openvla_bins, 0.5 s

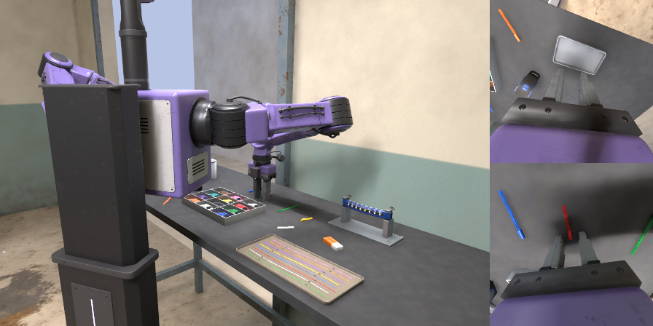R 62 120 1266, 0 97 24, 72 17 -67, 30. L -353 -1 1359, 0 97 24, -72 -16 67, 30. Base. Camera 434, 0 -97 -24

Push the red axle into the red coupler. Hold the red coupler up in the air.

128 115 124 128 128 128 82 128 128 128 128 128 128 81 128 128 128
